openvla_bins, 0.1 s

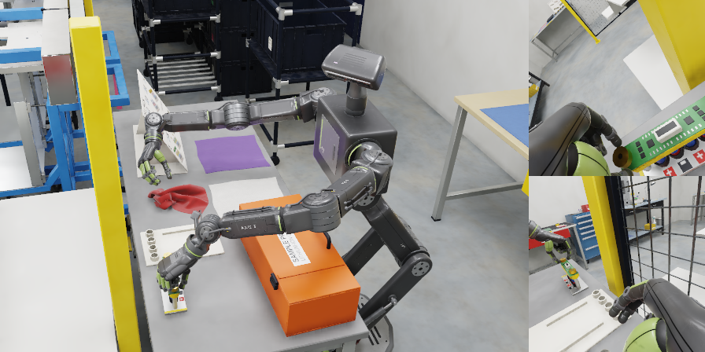R -346 8 1987, 52 85 -5, -61 32 -73, 40, tips 15 19 125, 24 74 125, 7 74 125, -10 40 66, -22 39 59. L -252 307 1627, -3 83 55, 96 -14 26, 16, tips 14 -25 124, 16 -69 125, 6 -44 75, -10 -41 67, -21 -40 60. Base. Camera 1257, 3 -83 -55

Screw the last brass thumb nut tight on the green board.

128 128 128 128 128 128 107 128 128 128 128 128 128 128 128 128 128 128 128 128 128 128 128 128 128 128 128 128 0 128 125 127 129 132 128 128 128 128 128 128 128 128 128 128 128 128 128
